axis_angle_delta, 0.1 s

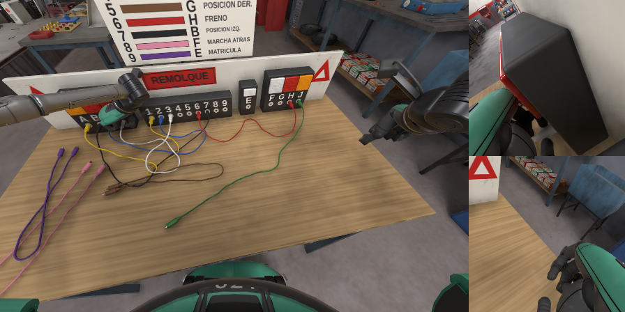R 437 -345 138, 20 16 -97, 64 -77 0, 13, tips 17 27 106, 18 67 108, 6 43 74, -10 40 66, -22 39 60. L 590 408 31, 17 16 -97, 11 -98 -14, 7, tips 15 -32 106, 18 -62 108, 7 -46 63, -10 -43 55, -22 -42 51. Base. Head 0 46. Camera 128 0 452, 61 0 -79, 0 -100 0

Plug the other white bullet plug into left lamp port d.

right position: 0.0 0.0 0.0; rotation: -0.53 0.34 -0.78 0.1; gripper: 1.3; thumb: -0.1 0.0 0.0; index: 0.0 0.0 0.0; middle: 0.0 0.0 0.0; little: 0.0 0.0 0.0
left position: -0.3 -0.1 0.7; rotation: -0.79 -0.25 0.56 0.1; gripper: 0.8; thumb: 0.0 0.0 0.0; index: 0.0 -0.2 0.0; middle: 0.0 0.0 0.0; ring: 0.0 0.0 0.1; little: 0.0 0.0 -0.1
base: 0.0 0.0 0.0
